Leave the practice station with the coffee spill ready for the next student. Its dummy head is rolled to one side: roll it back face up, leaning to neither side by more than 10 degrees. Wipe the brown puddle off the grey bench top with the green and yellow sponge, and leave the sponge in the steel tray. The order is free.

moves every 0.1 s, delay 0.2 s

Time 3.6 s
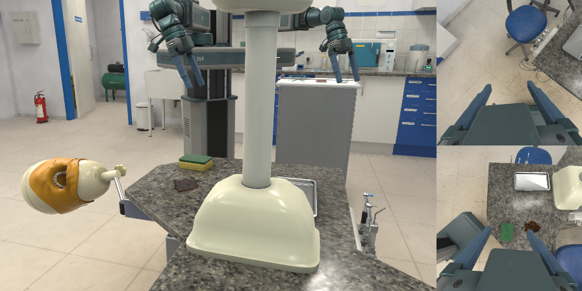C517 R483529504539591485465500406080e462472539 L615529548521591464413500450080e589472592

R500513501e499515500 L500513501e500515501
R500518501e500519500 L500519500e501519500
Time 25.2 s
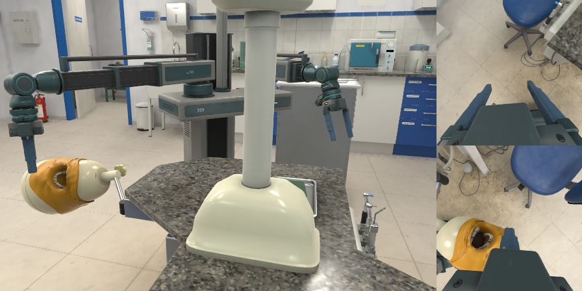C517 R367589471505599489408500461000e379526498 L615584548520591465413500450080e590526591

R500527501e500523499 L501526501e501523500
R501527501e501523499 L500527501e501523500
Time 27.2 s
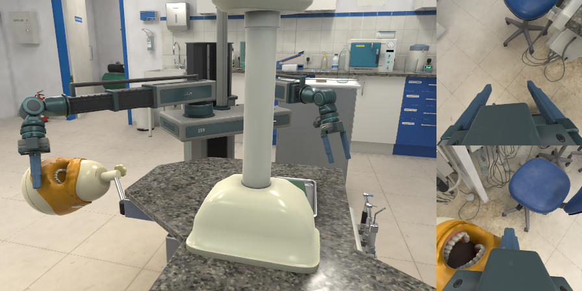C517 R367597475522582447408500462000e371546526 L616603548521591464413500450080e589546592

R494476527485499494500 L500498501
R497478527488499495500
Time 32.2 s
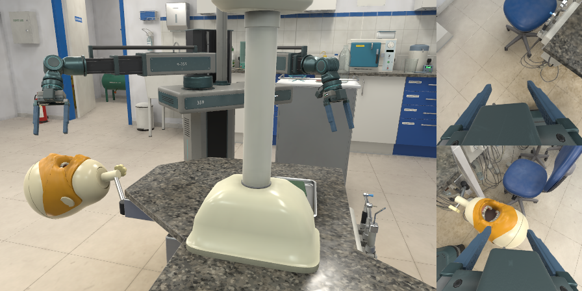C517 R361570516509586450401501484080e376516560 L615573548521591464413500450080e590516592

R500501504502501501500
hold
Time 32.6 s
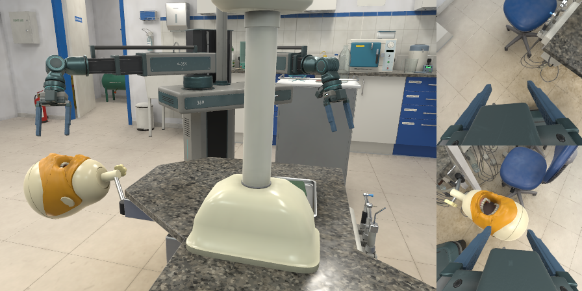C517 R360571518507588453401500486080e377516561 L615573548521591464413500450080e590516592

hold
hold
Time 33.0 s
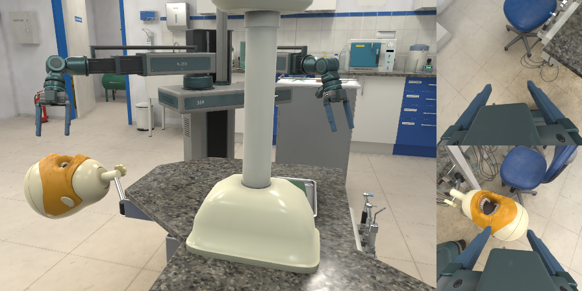C517 R360571518507588453401500486080e377516561 L615573548521591464413500450080e590516592

hold
hold
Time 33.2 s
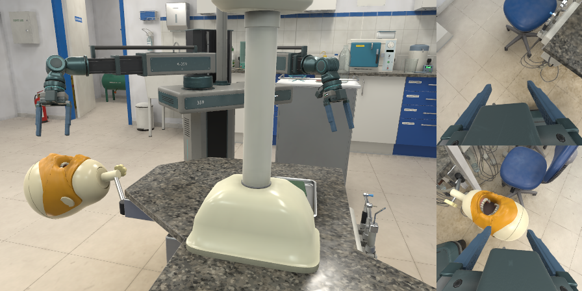C517 R361571518507588453401500486080e378516561 L615573548521591464413500450080e590516592

hold
hold
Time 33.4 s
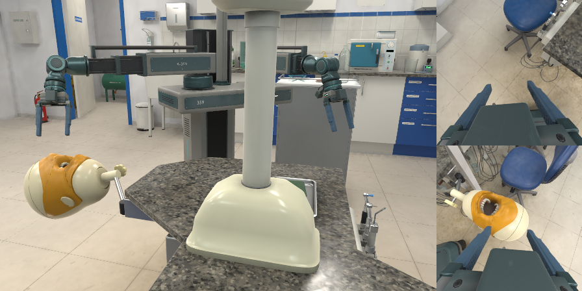C517 R361571518507588453401500486080e378516561 L615573548521591464413500450080e590516592

hold
hold
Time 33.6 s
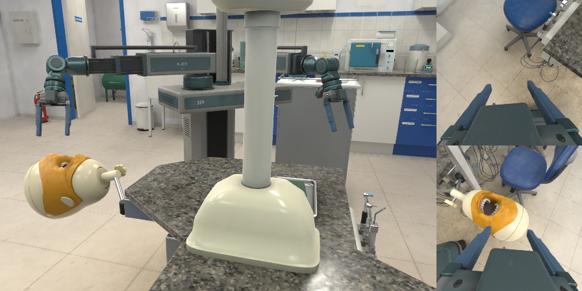C517 R361571518507588453401500486080e378516561 L615573548521591464413500450080e590516592

hold
hold
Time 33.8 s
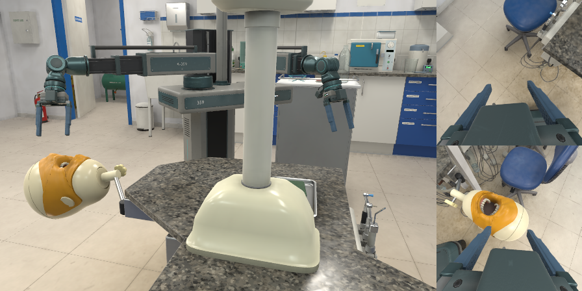C517 R361571518507588453401500486080e378516561 L615573548521591464413500450080e590516592

hold
hold
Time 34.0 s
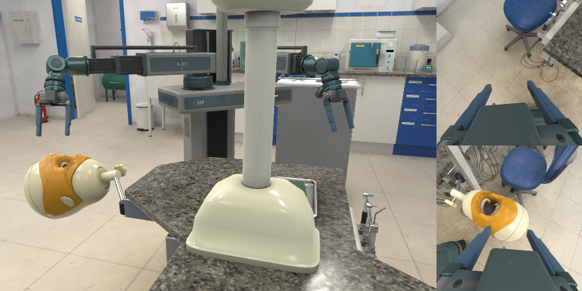C517 R361571518507588453401500486080e378516561 L615573548521591464413500450080e590516592

hold
hold
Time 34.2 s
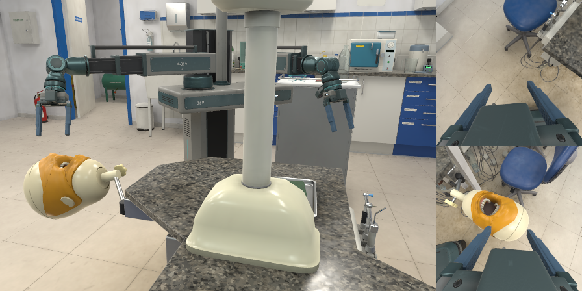C517 R361571518507588453401500486080e378516561 L615573548521591464413500450080e590516592

hold
hold
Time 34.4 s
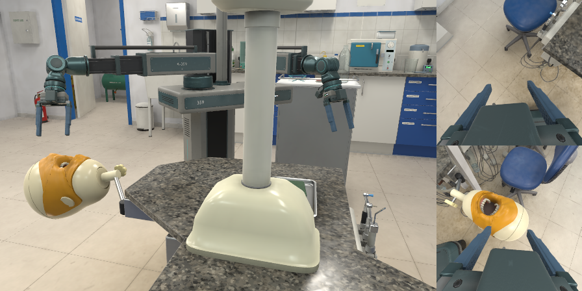C517 R361571518507588453401500486080e378516561 L615573548521591464413500450080e590516592

hold
hold
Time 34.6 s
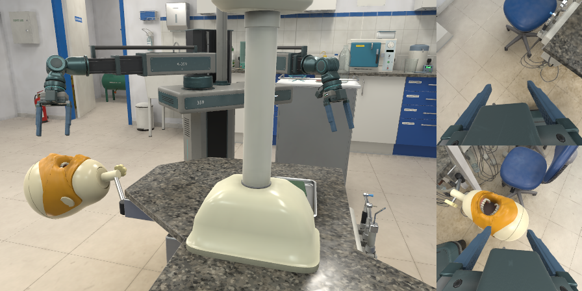C517 R361571518507588453401500486080e378516561 L615573548521591464413500450080e590516592

done
